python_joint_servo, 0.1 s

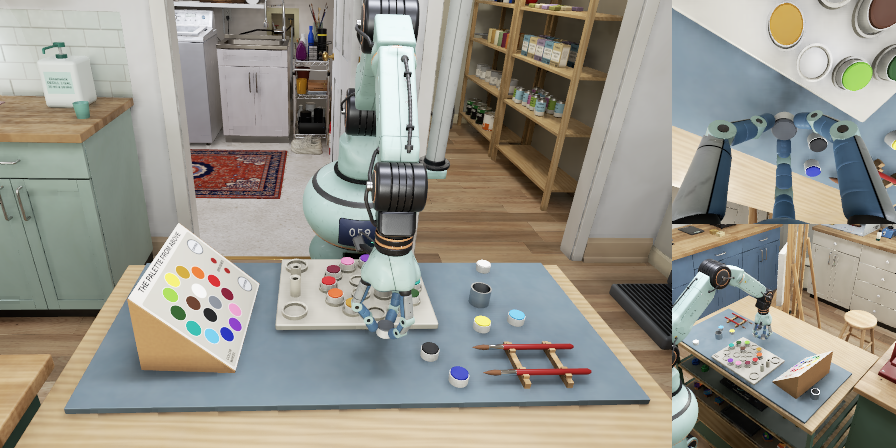R joints 3 39 85 0 48 -92, 561 -30 65, 2 0 -100, 1 100 0, 25, tips 0 -20 146, 18 11 146, -18 10 146. Torso joints 285. Base. Camera 1213 -171 591, -89 7 -45, 6 100 3
arm.servo_j([0.050, 0.675, 1.487, 0.004, 0.838, -1.609])
arm.gripper.move(0.025)
arm.move_thumb(0.000, -0.020, 0.146)
arm.move_index(0.018, 0.011, 0.146)
arm.move_middle(-0.018, 0.010, 0.146)
torso.move(0.285)
base.move(0.000, 0.000, 0.000)

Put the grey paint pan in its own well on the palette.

arm.servo_j([0.068, 0.551, 1.703, 0.007, 0.753, -1.628])
arm.gripper.move(0.010)
arm.move_thumb(0.000, -0.008, 0.141)
arm.move_index(0.003, 0.002, 0.138)
arm.move_middle(-0.003, 0.001, 0.138)
